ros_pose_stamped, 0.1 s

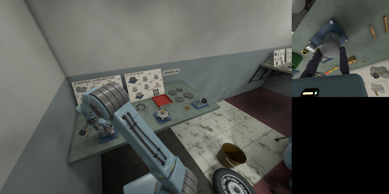R 521 303 897, 0 0 -100, 43 91 0, 50. Camera 21 151 1468, 74 -31 -60, -38 -92 0
pose: {position: {x: 0.5214, y: 0.3031, z: 0.8968}, orientation: {x: 0.218, y: 0.976, z: -0.001, w: 0.002}}
gripper: {position: 0.0501}

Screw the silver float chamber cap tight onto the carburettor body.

pose: {position: {x: 0.5295, y: 0.2964, z: 0.8978}, orientation: {x: 0.444, y: 0.896, z: 0.003, w: 0.002}}
gripper: {position: 0.0408}
